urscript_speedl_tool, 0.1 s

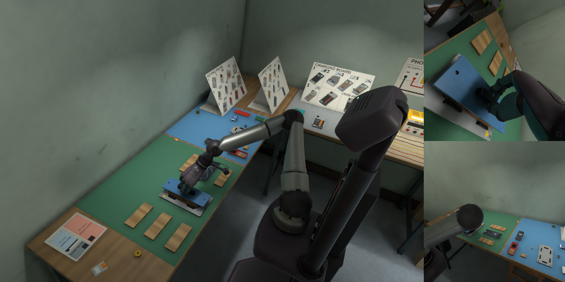R -68 943 840, -36 91 20, -49 -1 -87, 10, tips 15 33 124, 24 58 126, 7 59 125, -10 43 56, -22 42 51. Base. Camera 1012, 3 62 79, 100 -5 0

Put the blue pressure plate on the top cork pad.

speedl(in_tool([0.009, 0.004, 0.021, 0.00, 0.00, 0.00]), a=5)
rq_move(255)
set_thumb([0.000, 0.000, 0.000])
set_index([0.000, 0.000, 0.000])
set_middle([0.000, 0.000, 0.000])
set_ring([0.000, 0.000, 0.000])
set_little([0.000, 0.000, 0.000])
set_base([0.000, 0.000, 0.00])
